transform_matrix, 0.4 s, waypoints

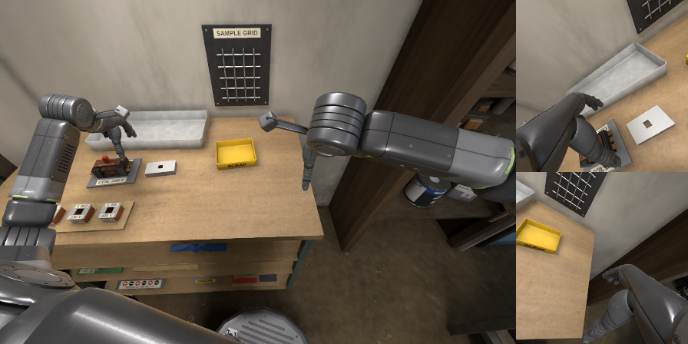R 437 10 220, 0 0 -100, 100 0 0, 96, tips 15 -12 123, 21 106 124, 4 106 125, -13 107 122, -28 104 102. L 444 595 134, 0 1 -100, -90 -44 -1, 96, tips 15 9 124, 24 -102 125, 7 -104 125, -10 -41 63, -22 -39 56. Base. Camera 71 26 591, 63 20 -75, 30 -95 0
right matrix: 0.001 1.000 -0.002 0.437 1.000 -0.001 -0.002 0.010 -0.002 -0.002 -1.000 0.220; gripper: 0.096; thumb: 0.015 -0.012 0.123; index: 0.021 0.106 0.124; middle: 0.004 0.106 0.125; ring: -0.013 0.107 0.122; little: -0.028 0.104 0.102
left matrix: 0.437 -0.899 0.005 0.444 -0.899 -0.437 0.006 0.595 -0.003 -0.007 -1.000 0.134; gripper: 0.096; thumb: 0.015 0.009 0.124; index: 0.024 -0.102 0.125; middle: 0.007 -0.104 0.125; ring: -0.010 -0.041 0.063; little: -0.022 -0.039 0.056
base: 0.000 0.000 0.000

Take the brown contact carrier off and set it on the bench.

right matrix: 0.001 1.000 -0.002 0.436 1.000 -0.001 -0.001 0.010 -0.001 -0.002 -1.000 0.220
left matrix: 0.437 -0.900 -0.003 0.408 -0.900 -0.437 0.001 0.682 -0.002 0.002 -1.000 0.119; thumb: 0.015 0.010 0.123; index: 0.024 -0.103 0.125; ring: -0.010 -0.041 0.065; little: -0.021 -0.039 0.060
